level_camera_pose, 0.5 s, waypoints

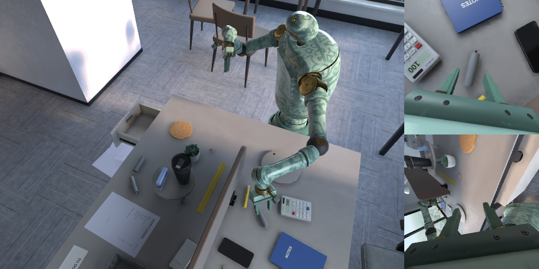R 138 1056 1326, -6 69 -72, -9 72 69, 50. L 276 1238 537, 12 94 -33, -95 1 -32, 53. Base. Camera 2053, 0 78 62, 100 1 0
R535764582494569428491572569050 L569810384512594467405501468053 B500500500

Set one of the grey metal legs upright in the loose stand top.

L570824380511593466405500470053
